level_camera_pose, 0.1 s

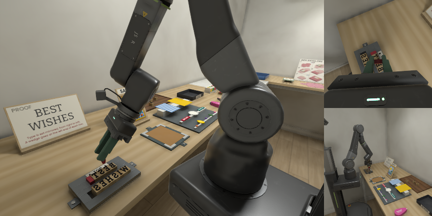R -160 295 386, -51 81 -30, -50 0 86, 23. Base. Camera 380, 2 37 93, 100 -4 0
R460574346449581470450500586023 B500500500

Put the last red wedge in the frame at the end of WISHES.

R459576333455578457430499572000
